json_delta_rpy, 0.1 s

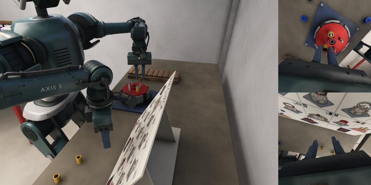R 386 -259 137, -1 -1 -100, 47 -88 0, 45. L 361 168 133, 0 0 -100, -97 -26 0, 19. Base. Camera 607 -600 531, -27 81 -52, 95 30 -3

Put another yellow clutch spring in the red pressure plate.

{"left": {"position": {"x": -0.1, "y": 0.1, "z": -2.1}, "grip": 0.01}}
